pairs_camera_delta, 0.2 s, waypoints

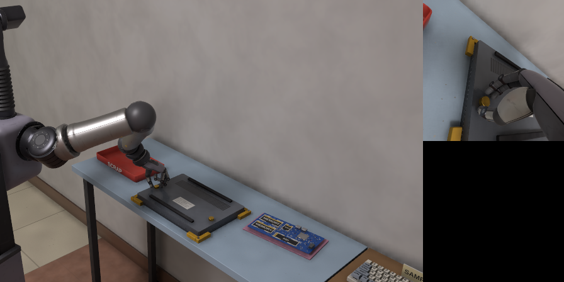R -198 157 1877, -3 90 42, 97 -6 22, 21, tips 13 23 104, 21 56 105, 6 57 105, -8 34 49. Base. Camera 991, 3 -90 -43

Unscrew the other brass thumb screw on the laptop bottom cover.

position x=+0 y=-1 z=+1 rotation rx=-1.1 ry=+32.3 rz=+14.7 grip=+4 thumb thumb_x=+0 thumb_y=-2 thumb_z=+0 index index_x=+0 index_y=+2 index_z=+0 middle middle_x=+0 middle_y=+0 middle_z=+0 ring ring_x=+0 ring_y=+0 ring_z=+5 | base forward=+0 left=+0 turn_left=+0.0
